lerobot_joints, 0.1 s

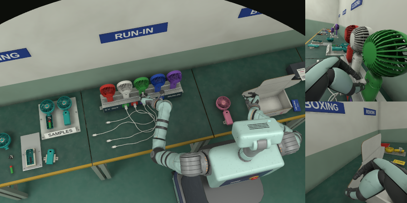R joints 8 40 -31 144 117 126 -96, 391 -248 255, 75 25 -62, 31 -95 -1, 14, tips 13 21 105, 13 58 105, 6 37 62. L joints 22 26 -19 91 127 90 -70, 572 353 166, 82 2 -58, 1 -100 -1, 1, tips 12 -30 104, 13 -51 106, 5 -37 55. Torso joints 373. Base. Camera -229 516 1894, 39 -11 -91, -23 -97 2
{"right_j1.pos": 8.0, "right_j2.pos": 40.1, "right_j3.pos": -31.0, "right_j4.pos": 143.7, "right_j5.pos": 117.5, "right_j6.pos": 125.6, "right_j7.pos": -95.6, "right_grip.pos": 17, "right_thumb_x.pos": 12.9, "right_thumb_y.pos": 21.1, "right_thumb_z.pos": 104.8, "right_index_x.pos": 13.1, "right_index_y.pos": 58.2, "right_index_z.pos": 104.9, "right_middle_x.pos": 5.6, "right_middle_y.pos": 36.9, "right_middle_z.pos": 61.9, "left_j1.pos": 21.7, "left_j2.pos": 26.2, "left_j3.pos": -18.9, "left_j4.pos": 90.6, "left_j5.pos": 126.7, "left_j6.pos": 89.8, "left_j7.pos": -70.4, "left_grip.pos": 2, "left_thumb_x.pos": 12.1, "left_thumb_y.pos": -30.1, "left_thumb_z.pos": 104.5, "left_index_x.pos": 12.9, "left_index_y.pos": -51.4, "left_index_z.pos": 105.5, "left_middle_x.pos": 5.4, "left_middle_y.pos": -36.7, "left_middle_z.pos": 55.4, "t1.pos": 373.3, "forward.pos": 0.0, "left.pos": 0.0, "turn_left.pos": 0.0}

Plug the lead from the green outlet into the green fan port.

{"right_j1.pos": 8.0, "right_j2.pos": 40.1, "right_j3.pos": -30.9, "right_j4.pos": 143.6, "right_j5.pos": 117.6, "right_j6.pos": 125.6, "right_j7.pos": -95.6, "right_grip.pos": 17, "right_thumb_x.pos": 13.0, "right_thumb_y.pos": 21.1, "right_thumb_z.pos": 104.9, "right_index_x.pos": 13.0, "right_index_y.pos": 58.1, "right_index_z.pos": 104.9, "right_middle_x.pos": 5.5, "right_middle_y.pos": 37.2, "right_middle_z.pos": 61.1, "left_j1.pos": 22.1, "left_j2.pos": 26.0, "left_j3.pos": -18.9, "left_j4.pos": 90.0, "left_j5.pos": 126.8, "left_j6.pos": 89.6, "left_j7.pos": -70.3, "left_grip.pos": 0, "left_thumb_x.pos": 14.6, "left_thumb_y.pos": -39.6, "left_thumb_z.pos": 101.4, "left_index_x.pos": 14.9, "left_index_y.pos": -41.9, "left_index_z.pos": 102.5, "left_middle_x.pos": 5.4, "left_middle_y.pos": -37.8, "left_middle_z.pos": 53.8, "t1.pos": 373.3, "forward.pos": 0.1, "left.pos": 0.1, "turn_left.pos": 0.0}
